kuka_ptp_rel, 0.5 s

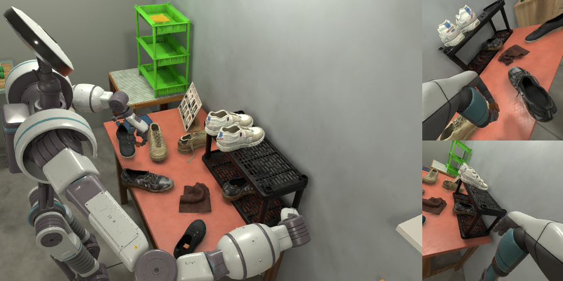R joints 43 64 -27 74 104 -64 -55, 698 -564 302, 12 13 -98, 70 69 17, 119, tips 21 -12 152, 30 128 154, 6 128 155. L joints -6 61 -5 130 51 -64 7, 421 331 179, -11 8 -99, -86 49 14, 4, tips 21 -45 153, 23 -82 155, 9 -56 78. Torso joints 561. Base. Camera -20 -1189 1399, 40 69 -61, 88 -46 7

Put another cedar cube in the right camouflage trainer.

R: PTP_REL {A1 -0.09, A2 -0.09, A3 -0.10, A4 -0.10, A5 -0.05, A6 0.01, A7 -0.03}
L: PTP_REL {A1 5.44, A2 -7.82, A3 -12.50, A4 4.75, A5 -9.76, A6 -7.28, A7 1.26}
L: GRIP(0.0)
